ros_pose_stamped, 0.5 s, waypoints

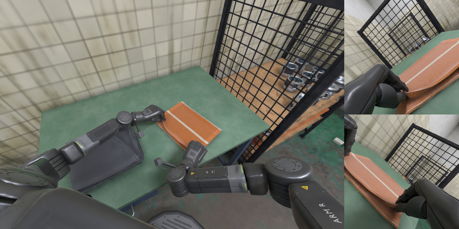R 417 47 852, 54 -9 -84, 83 -13 55, 0, tips 16 43 125, 21 54 126, 5 48 125, -13 47 122, -28 49 109. L 534 253 851, 45 -31 -84, -69 48 -54, 0, tips 13 -41 124, 22 -52 126, 3 -48 126, -12 -47 122, -27 -48 109. Base. Head 20 49. Camera 65 29 1480, 62 22 -75, 34 -94 0
right_pose: {position: {x: 0.4167, y: 0.0471, z: 0.8515}, orientation: {x: 0.729, y: 0.623, z: 0.184, w: 0.217}}
right_gripper: {position: 0.0000}
right_thumb: {thumb_x: 0.0162, thumb_y: 0.0434, thumb_z: 0.1255}
right_index: {index_x: 0.0214, index_y: 0.0536, index_z: 0.1263}
right_middle: {middle_x: 0.0047, middle_y: 0.0483, middle_z: 0.1253}
right_ring: {ring_x: -0.0127, ring_y: 0.0471, ring_z: 0.1220}
right_little: {little_x: -0.0280, little_y: 0.0495, little_z: 0.1087}
left_pose: {position: {x: 0.5338, y: 0.2533, z: 0.8509}, orientation: {x: -0.444, y: 0.850, z: -0.251, w: 0.131}}
left_gripper: {position: 0.0000}
left_thumb: {thumb_x: 0.0130, thumb_y: -0.0412, thumb_z: 0.1241}
left_index: {index_x: 0.0223, index_y: -0.0516, index_z: 0.1261}
left_middle: {middle_x: 0.0026, middle_y: -0.0483, middle_z: 0.1259}
left_ring: {ring_x: -0.0124, ring_y: -0.0468, ring_z: 0.1218}
left_little: {little_x: -0.0271, little_y: -0.0485, little_z: 0.1094}
base: {forward: 0.0000, left: 0.0000, turn_left: 0.000}
head: {pan: 0.350, tilt: 0.851}

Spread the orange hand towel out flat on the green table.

right_pose: {position: {x: 0.4166, y: 0.0471, z: 0.8516}, orientation: {x: 0.729, y: 0.623, z: 0.184, w: 0.217}}
right_gripper: {position: 0.0282}
right_thumb: {thumb_x: 0.0146, thumb_y: 0.0251, thumb_z: 0.1242}
right_index: {index_x: 0.0207, index_y: 0.0688, index_z: 0.1258}
right_middle: {middle_x: 0.0045, middle_y: 0.0683, middle_z: 0.1254}
right_ring: {ring_x: -0.0121, ring_y: 0.0646, ring_z: 0.1213}
right_little: {little_x: -0.0281, little_y: 0.0678, little_z: 0.1097}
left_pose: {position: {x: 0.5338, y: 0.2533, z: 0.8510}, orientation: {x: -0.444, y: 0.850, z: -0.252, w: 0.132}}
left_gripper: {position: 0.0281}
left_thumb: {thumb_x: 0.0152, thumb_y: -0.0245, thumb_z: 0.1247}
left_index: {index_x: 0.0204, index_y: -0.0693, index_z: 0.1249}
left_middle: {middle_x: 0.0047, middle_y: -0.0690, middle_z: 0.1252}
left_ring: {ring_x: -0.0130, ring_y: -0.0657, ring_z: 0.1213}
left_little: {little_x: -0.0282, little_y: -0.0678, little_z: 0.1096}
base: {forward: 0.0000, left: 0.0001, turn_left: 0.000}
head: {pan: 0.347, tilt: 0.848}
